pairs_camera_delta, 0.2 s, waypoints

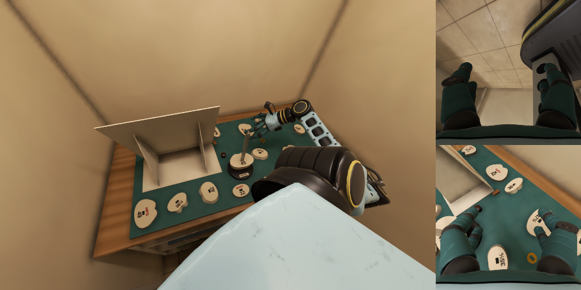R 165 -85 700, -72 21 66, 38 -67 64, 95, tips 19 -56 131, 19 56 131, -19 55 131, -19 -55 131. L -110 908 513, 39 73 56, 8 -64 77, 112, tips 19 66 131, 19 -66 131, -19 -66 131, -19 66 131. Base. Head -46 50. Camera 1478, 0 -64 -77

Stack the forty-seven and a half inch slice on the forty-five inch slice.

R: position x=+1 y=-29 z=+33 rotation rx=+1.5 ry=+8.3 rz=+10.0 grip=-1 thumb thumb_x=+0 thumb_y=+0 thumb_z=+0 index index_x=+0 index_y=+0 index_z=+0 middle middle_x=+0 middle_y=+0 middle_z=+0 ring ring_x=+0 ring_y=+0 ring_z=+0 | L: position x=+0 y=+0 z=+0 rotation rx=+0.0 ry=+0.0 rz=+0.0 | base forward=+0 left=+0 turn_left=+0.0
